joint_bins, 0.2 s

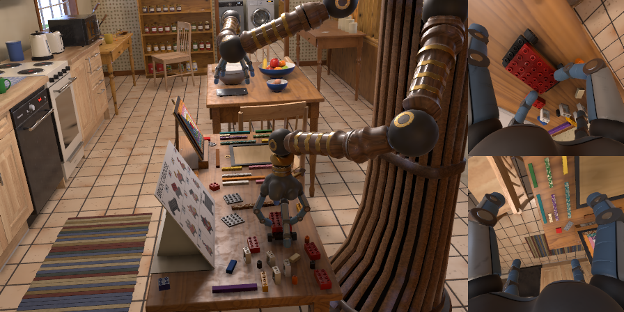R joints 29 66 79 95 -66 -102 -130, 259 -852 1074, 0 0 -100, 98 18 0, 195, tips 0 -110 179, 109 0 179, 0 109 179, -109 0 179. L joints 43 60 -116 106 52 -77 53, 527 97 817, 1 1 -100, -93 37 -1, 54, tips 0 35 167, 132 0 168, 0 -39 170, -132 0 168. Torso joints 482. Base. Camera 1150 1199 1598, -36 -85 -39, -91 41 -4

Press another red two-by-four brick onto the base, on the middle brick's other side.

128 128 128 128 128 128 128 255 128 128 128 128 128 128 128 128 128 128 128 128 128 128 128 128 128 128 128 79 128 128 126 129 128 127 128 128 128 128 128 128 128 128 128 128
